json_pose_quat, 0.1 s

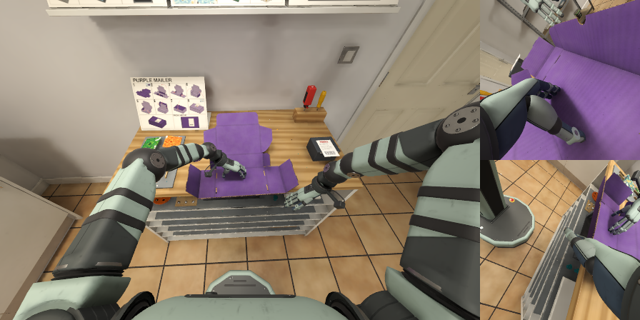R 392 -266 916, -21 -34 -92, 20 90 -38, 24, tips 47 87 63, 23 121 81, 4 127 88, -15 122 82. L 572 29 863, 2 -3 -100, 1 100 -3, 81, tips 13 10 102, 18 -88 105, 3 -89 105, -11 -90 102. Base. Head 0 50. Camera 128 -1 1520, 64 0 -77, 0 -100 0
{"right": {"position": [0.392, -0.266, 0.916], "rotation": [0.083, -0.120, -0.972, 0.186], "gripper": 0.024, "thumb": [0.047, 0.087, 0.063], "index": [0.023, 0.121, 0.081], "middle": [0.004, 0.127, 0.088], "ring": [-0.015, 0.122, 0.082]}, "left": {"position": [0.572, 0.029, 0.863], "rotation": [0.008, 0.005, 1.000, -0.017], "gripper": 0.081, "thumb": [0.013, 0.010, 0.102], "index": [0.018, -0.088, 0.105], "middle": [0.003, -0.089, 0.105], "ring": [-0.011, -0.090, 0.102]}, "base": [0.000, 0.000, 0.000], "head": [0.002, 0.874]}

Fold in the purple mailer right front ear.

{"right": {"position": [0.393, -0.266, 0.915], "rotation": [0.084, -0.120, -0.972, 0.186], "index": [0.022, 0.121, 0.081], "middle": [0.004, 0.129, 0.085], "ring": [-0.015, 0.121, 0.083]}, "left": {"position": [0.567, 0.031, 0.848], "rotation": [0.000, 0.002, 1.000, -0.015], "gripper": 0.071, "thumb": [0.017, 0.005, 0.103], "index": [0.018, -0.090, 0.104], "middle": [0.003, -0.087, 0.107]}, "head": [0.005, 0.873]}
